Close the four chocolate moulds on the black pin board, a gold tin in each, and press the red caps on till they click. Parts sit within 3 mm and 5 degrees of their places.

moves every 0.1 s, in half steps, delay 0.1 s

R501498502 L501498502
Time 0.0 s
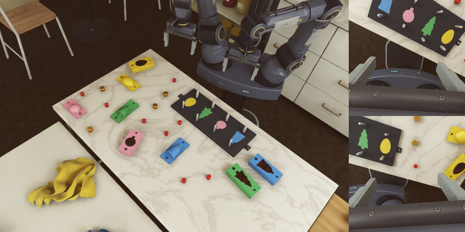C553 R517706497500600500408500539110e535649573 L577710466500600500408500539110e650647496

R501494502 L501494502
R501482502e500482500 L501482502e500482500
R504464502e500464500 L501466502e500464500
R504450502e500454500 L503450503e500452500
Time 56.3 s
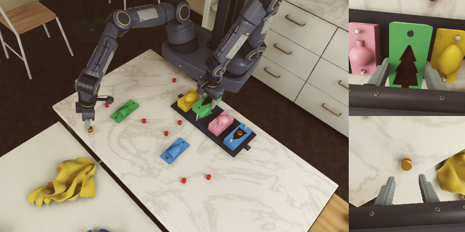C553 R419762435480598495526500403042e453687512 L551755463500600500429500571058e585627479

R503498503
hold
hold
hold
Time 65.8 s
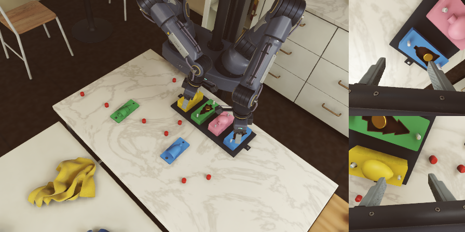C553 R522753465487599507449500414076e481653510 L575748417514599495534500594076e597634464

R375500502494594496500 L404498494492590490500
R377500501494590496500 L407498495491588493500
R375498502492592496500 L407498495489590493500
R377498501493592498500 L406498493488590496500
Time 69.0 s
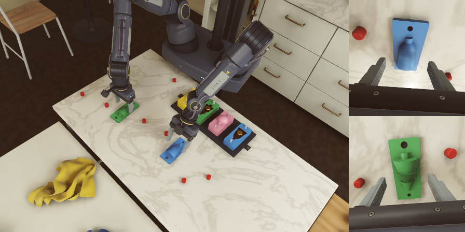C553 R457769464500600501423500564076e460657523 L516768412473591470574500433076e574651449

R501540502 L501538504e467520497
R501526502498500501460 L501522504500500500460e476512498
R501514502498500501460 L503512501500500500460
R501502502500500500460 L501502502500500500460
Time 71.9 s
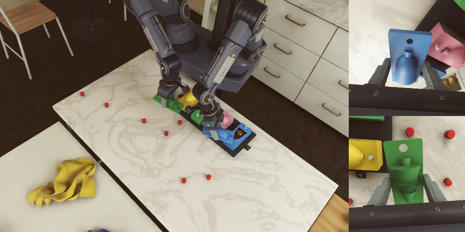C553 R512755463500600500454500411057e471654515 L564754424540591494516500599057e572638463

R602498500499408498500 L571498519500408500500
R600498500499408498500 L571498519500414500500
R596498502500412500500e537532455 L564498518500422500500
R592498501500416500500e538534457 L552498515500434500500e521504488
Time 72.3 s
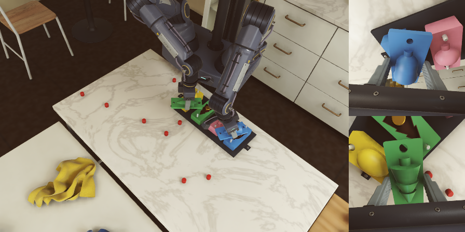C553 R533755463500600500518500402057e479659506 L578754427536591518455500589057e579639460

R585498501500422500500e539530461 L540498511500446500500
R570498500499434498500e535524468 L529500509499464498500
R556500501499448498500e529520475 L520502508502476499500
R537500504498464501500e521514482 L508504506502488499500
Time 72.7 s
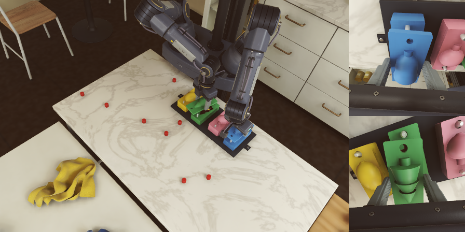C553 R548755463500600501562500422057e486664499 L585755429529591528431500572057e582639459

R522502503498478501500e515510488 L501506504500496500500
R511504502500488500500 L499504503
R503506503
R501506504
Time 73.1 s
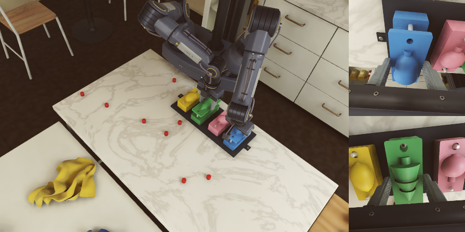C553 R551757463500600500570500429057e489666497 L585756429529591529429499571057e582640458

hold
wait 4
R497498503 L499498504
L498498505
hold
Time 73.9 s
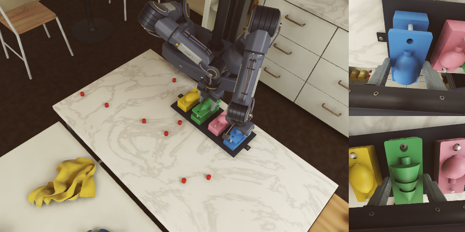C553 R551757463500600500570500429057e488666497 L585756429529591529429499571057e582640458

L499498503
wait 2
R499496503
hold
R499494504499498498500
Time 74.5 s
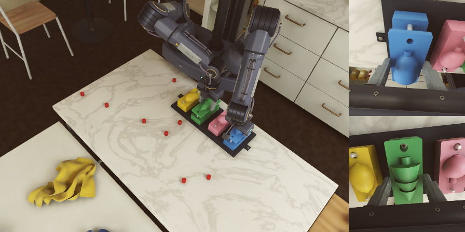C553 R551757463500600500570500429057e488666497 L585756429529591529430499571057e581640458

R501494504
R501492502
R501494502
hold
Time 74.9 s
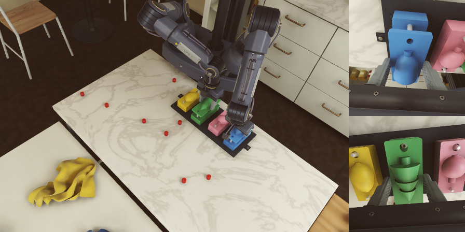C553 R551756463501600500571499429057e488665497 L585756429529591529430499571057e581640458

hold
hold
R499506504502500499500 L501506502
R499514504 L501514502
R499520503 L501520502
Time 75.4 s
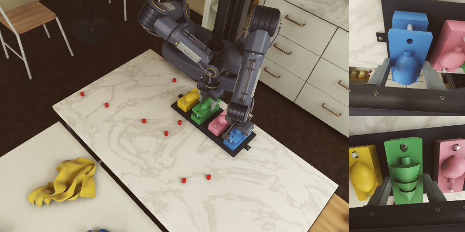C553 R551757463501600501571500429057e488666497 L585757429529591529430499571057e581641457

R501520502 L499520503497500499500
R501520502 L499520503
R499520504 L499518503
R499516503 L501514502
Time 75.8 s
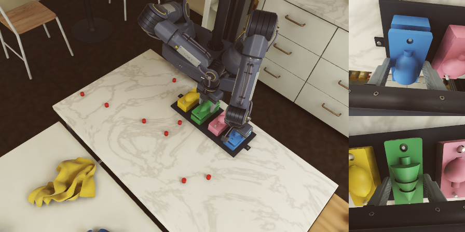C553 R551761463501600501571500429057e489669495 L585762429529591528429501571057e579643455

R499512503501500502513 L499510503500500500513
L499504503
hold
hold
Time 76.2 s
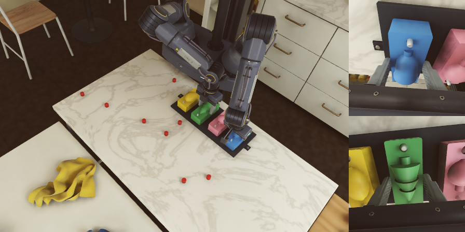C553 R551764463500600501571501429058e490669495 L585764429529591528429500571061e578644454

hold
hold
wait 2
R501486502 L501486502
R499470504499500498468 L498472501500500500468
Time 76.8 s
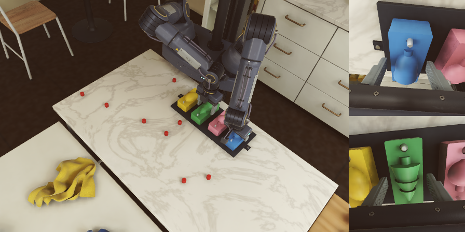C553 R551764463500600502571501429070e489669495 L585764429529591528429500571070e579644454

R494452513 L494454496499500503500
R484448527 L487448488497500503500
R467462550503500497500 L472460463492500507500
R450484575506500494500e435482543 L456482442489500510500
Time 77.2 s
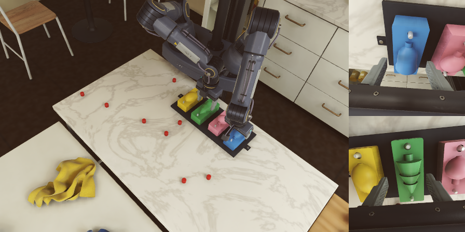C553 R549754466501600501571500429055e484662501 L584755427527592527429500571065e582640458

R434496594508500493500e420484554 L437496419486500514500
R427498609510500492500e417480570 L428498405483500517500
R425500616510500492500e416478581 L424498400481500519500
R425500616510500492500 L423498398481500519500
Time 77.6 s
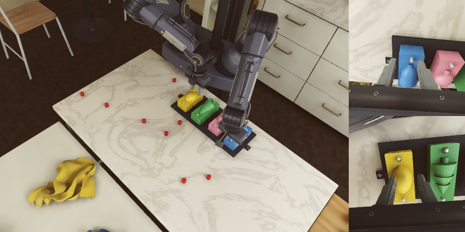C553 R536754486507600507571500429038e467658515 L571754409518597517429500571038e579645453

R428498608508500493500 L427498403481498518500
R431502605508500493500 L431502408481500518500
R444510588508500493500 L446510426484500514500
R455520569506500494500 L456520442488500513500
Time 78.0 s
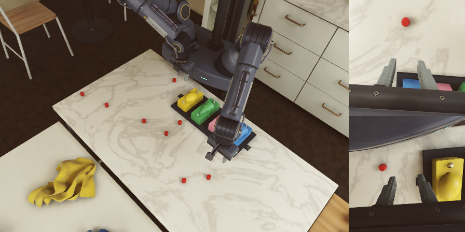C553 R521754508512599512571500429038e455654534 L556754389506600505429500571038e575653446

R469534549505500496500 L471534460493500509500
R480542533e477528502 L480542475496500506500
R491536516502500499500e485528488 L492536488
R496522508 L497520497496500501500
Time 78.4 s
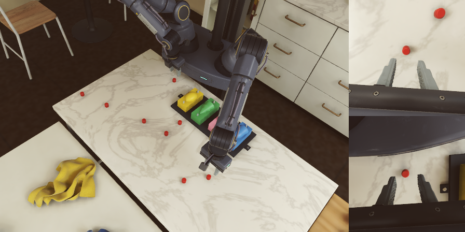C553 R515761517515598515571500429038e450658537 L550762381500600501429500571038e573660442

L501506502
R501502502
hold
hold
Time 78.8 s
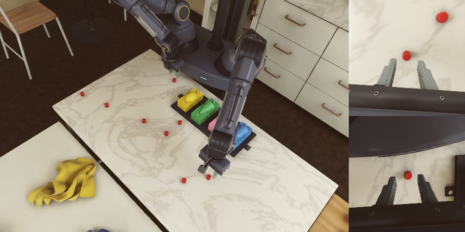C553 R515763517515598515571500429038e450659536 L550763381500600500429500571038e573660442

hold
hold
R503500501 L503498501
hold
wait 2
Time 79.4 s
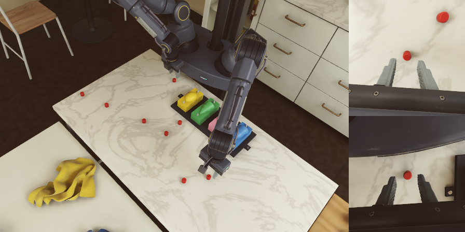C553 R515763517515598515571500429038e450659536 L550763381500600500429500571038e573660442

R503510501 L501512502
R503524501 L501526502
R503536501 L501538502
R501540502 L501540502
R501534504 L499536504
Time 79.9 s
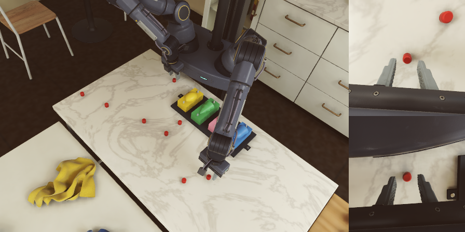C553 R515769517515598515571500429038e450664530 L550769381500600500429500571038e572664440

R501524502498500501462 L499526503500500500462
R501512502 L501514502
R501506502
L501500502
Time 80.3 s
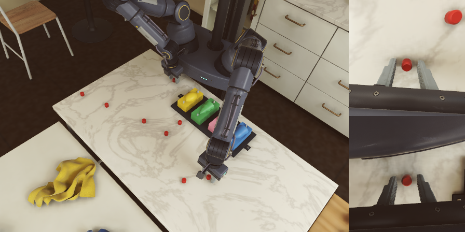C553 R515773517515598515571500429021e450666528 L550774381500600500429500571027e572667438

hold
hold
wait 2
R501488502 L501488504
R504472499 L505474509
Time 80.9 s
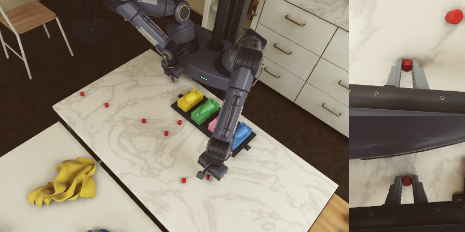C553 R515773517515598515571500429018e450665528 L550774381500600500429500571018e572666439

R517444488 L517446524
R533422473 L528426543
R556418450e531472485 L545420567
R575432431e541492449 L558430585
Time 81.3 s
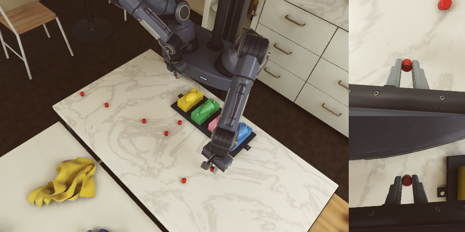C553 R521759511514598514570500429018e454658530 L555761389500600499429500571018e577653446

R593458416e556512414 L567452599
R598484412e569524401 L565478598
R601496409e577532400 L563492592
R595498411 L554496580
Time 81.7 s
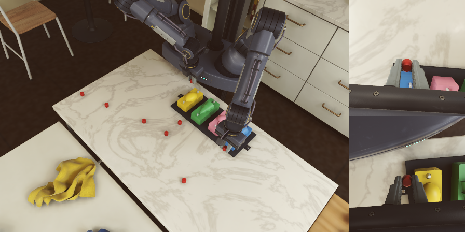C553 R541754493514598515571501429018e468661511 L568755408500600499429500571018e588638458

R589500417 L543498565
R580500427 L531500551
R563500444 L520502531
R547500458 L511504517
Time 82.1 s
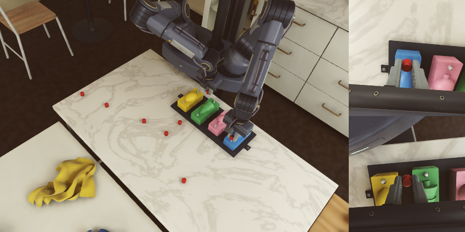C553 R557754478514598515571501429018e483667499 L576755418500600500429500571018e593634463

R530502472 L503508509
R517504483 L499510504
R506508494 L499506503
R502510499
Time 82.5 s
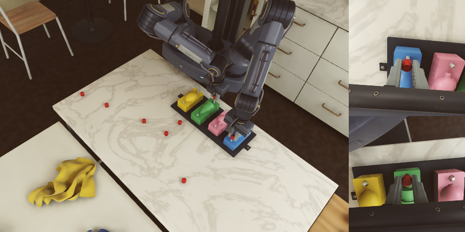C553 R562755473514598515571500429018e488669496 L576757419500600500429500571018e592635463

hold
R499502503
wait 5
R499498503
hold
hold
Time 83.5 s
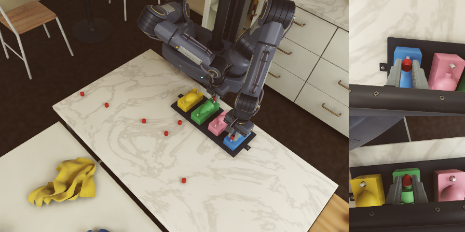C553 R562756473514598515571500429018e488669495 L576757419500600500429500571018e592635463

R498506505 L499506504
R498514505 L498512505
R498520505 L498518505
R499518503 L499518503
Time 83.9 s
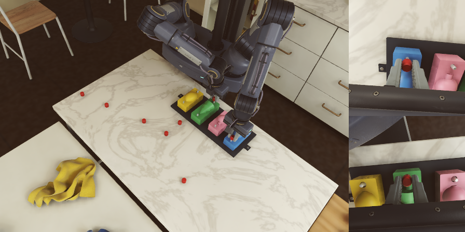C553 R561759473514598515571500429018e488670495 L576759419500600500429500571018e591636461

R499518503e497518492 L499518503
R499518503 L499516503
R499516503 L499514503
R499512504 L501512504
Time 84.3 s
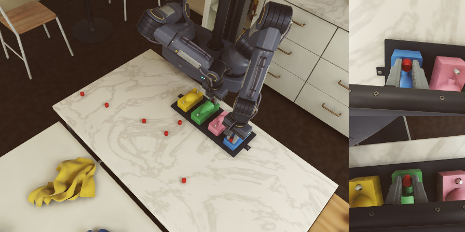C553 R562762473515598514570500429018e487673494 L576762419500600500429500571018e590637459

R499512503
hold
hold
R499502504 L501502504
R499494504 L501494504
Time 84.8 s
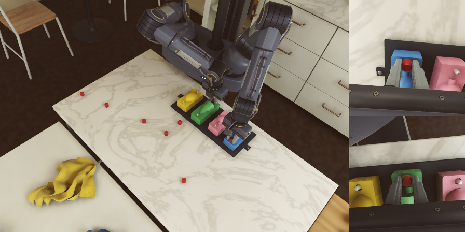C553 R562762473515598515571500429018e487673494 L576762419500600500429500571018e590637459

R499492504
L501492504500500500500
R499492504500498500500
hold
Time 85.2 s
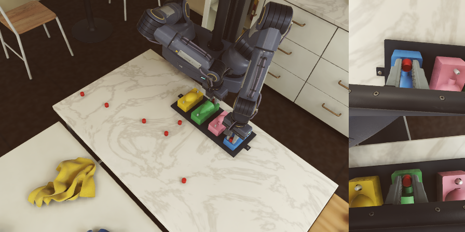C553 R562762473514598515571500429018e488672494 L576762419500600500429500571018e591637459

hold
R499492504500500500513 L501492504500500500513
hold
hold
hold
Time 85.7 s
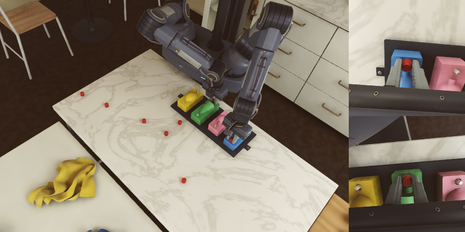C553 R562762473514598514571500429018e488672494 L576762419500600500429500571031e591637460

L499498503
hold
R498498501 L498498501
R498486501 L499484503
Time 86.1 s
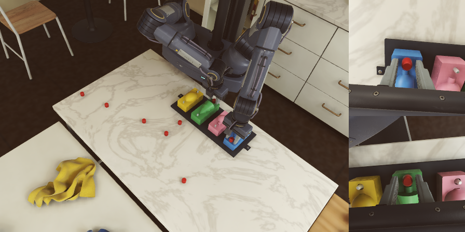C553 R562761474514598515571500430031e487672494 L576762419500600500429500571031e591637459

R495474498500502500507 L496472499500500500507
R481464488498506501500 L486460490e496488518
R462464476497510503500 L470458477
R434476458496516506500 L445470458
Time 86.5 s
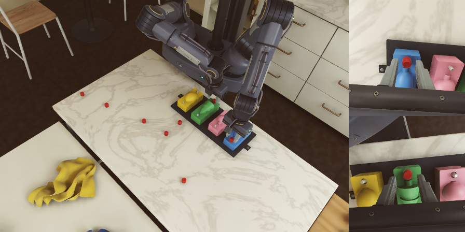C553 R558754471514598513568500427038e485669497 L573755417500600500429500571038e591635463

R413490440494524506500 L423488438
R398500428493528509500 L405498424
R389500423493530511500e462504518 L396500416
R389498423493530511500e469510513 L396498416
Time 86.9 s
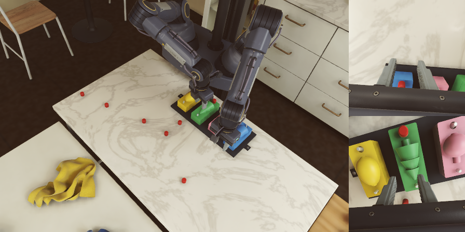C553 R538753456510599507554500416038e477667501 L555754402500600501429500571038e579643455

R391498426493530511500e476510509 L398498417
R396498429493528511500 L401498421
R404500434495524510500 L410500426
R418510444497522510500 L422508437
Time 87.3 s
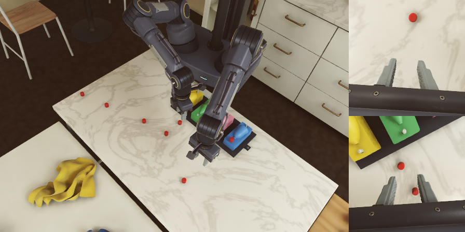C553 R517754441504600502536500407038e473669502 L535754385500600501429500571038e567657446

R435520455496518508500 L439520449
R456534471498512505500 L458534466
R473542484499508503500 L474542482
R487536492499504503500 L488536491
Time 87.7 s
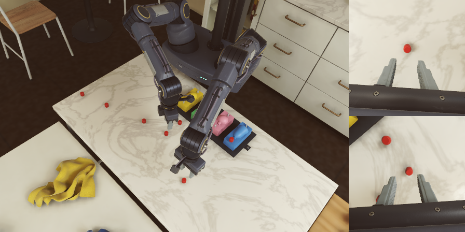C553 R506760434501600501527501404038e473674500 L525760377500600501429500571038e560672441

R495522498 L497522497
R501508502
hold
L499498503
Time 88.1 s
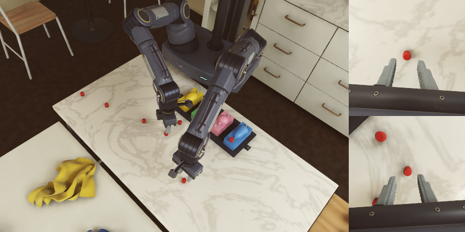C553 R506763434500600500526500403038e473676499 L525763376500600500429500571038e560674440

hold
R501500502 L499500503
R500512500 L501510502
R502524499 L501524502
R502536499497500499500 L501538502
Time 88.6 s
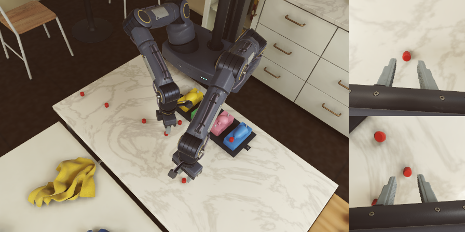C553 R506766433500600500526500403038e474677498 L524766376500600500429500571038e559676440

R501542502e495530491 L499542503
R499538503 L501536502
R501526502500500500462 L501524502498500501462
R501512502 L501512504
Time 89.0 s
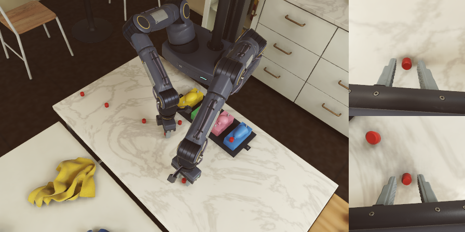C553 R506773433500600500526500403038e473682497 L524774376500600500429500571038e558680438

R501506504 L499506504
hold
hold
hold
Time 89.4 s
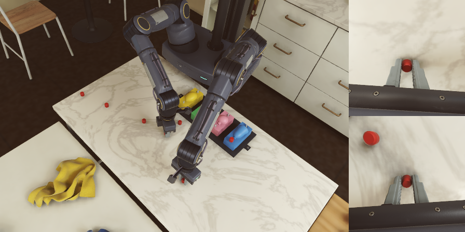C553 R506774433500600500526500403018e473682497 L524775376500600500429500571018e558680438

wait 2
R502486506 L505486507
R506470511500498500500 L510470516
R519442529500492500500 L522440539
R533424552500486500500 L536420564
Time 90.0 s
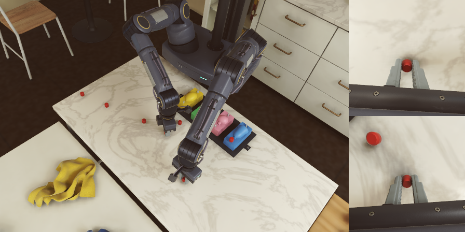C553 R507771434500600500527500404018e473678499 L526771378500600500429500571018e560672441

R551418577500480500500 L549416591
R565430598500476500500e493434541 L563428609
R570460607502472499500e497452533 L567460616
R573484610502470499500e502464523 L567484616
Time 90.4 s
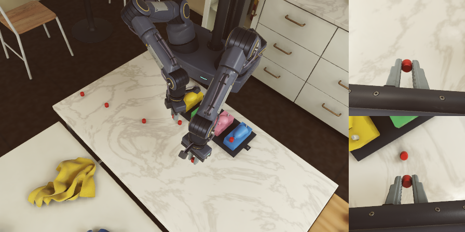C553 R518756451500600499541499409018e472664507 L536755397499600499429500571018e570648454

R576496611502470499500e511470513 L568496618
R571498609500472500500e516472509 L569498616
R567500604500472500500e521476505 L566500612
R560500591502476499500e523482500 L556498597
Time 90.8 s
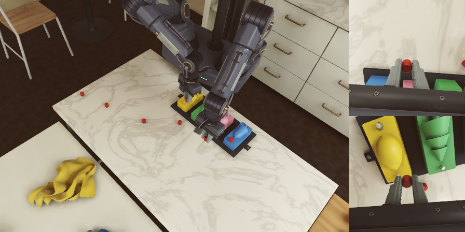C553 R533755473500600499559499420018e475657509 L550755420499600499429500571018e580635465

R550500574502480499500e522488496 L545498579
R537500555502486499500 L534500560
R524502536500490500500 L524502542
R513504523500494500500 L513504525
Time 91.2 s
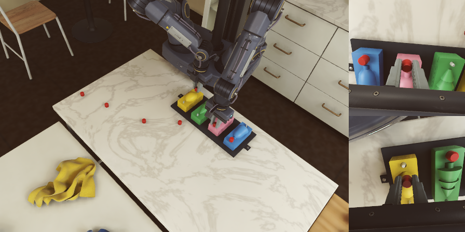C553 R542755487500600500569500428018e479655509 L559755436500600500429500571018e585631471

R506508511 L507508513
R502510506 L502510506
R501508502
L499502503
